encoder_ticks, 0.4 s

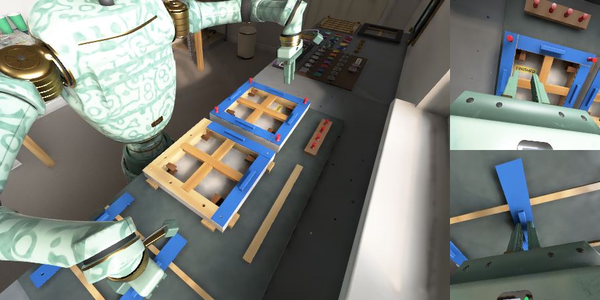R joints 73 56 -61 89 113 -117 -22, 536 -376 37, -1 -1 -100, 100 -1 -1, 11. L joints 96 67 -74 105 120 -112 73, 523 368 163, 22 0 -98, -1 -100 0, 26. Torso joints 254. Base. Camera 720 -350 562, -36 54 -76, 82 57 1
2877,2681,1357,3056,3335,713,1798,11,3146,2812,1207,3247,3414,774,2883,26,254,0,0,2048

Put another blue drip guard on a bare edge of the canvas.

2909,2692,1349,3079,3371,686,1856,0,3146,2813,1207,3248,3414,774,2883,26,254,0,0,2048
